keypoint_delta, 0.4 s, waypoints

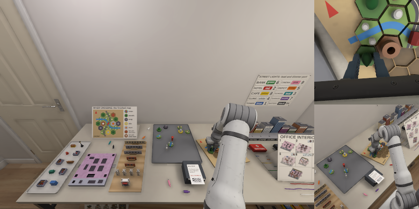R 434 733 550, 0 100 0, 99 0 -14, 28. Base. Camera 770, 0 50 87, 100 0 0

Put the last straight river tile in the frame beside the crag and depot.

R500485500505501500496501501 B500500500
